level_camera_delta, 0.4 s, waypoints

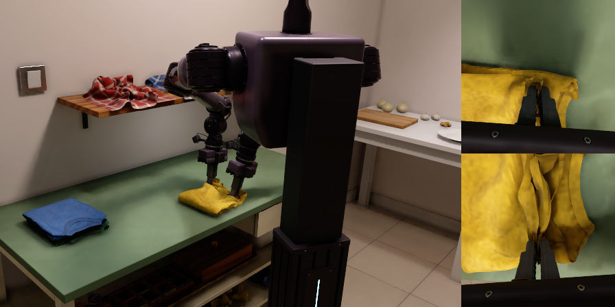R 42 673 1513, -23 97 -2, 66 17 73, 6. L -45 670 1606, -4 99 -15, 68 14 72, 5. Base. Camera 1492, 1 33 94, 100 -4 0

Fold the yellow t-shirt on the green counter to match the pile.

R500500500500500500499 L499501499500500500497 B500500500
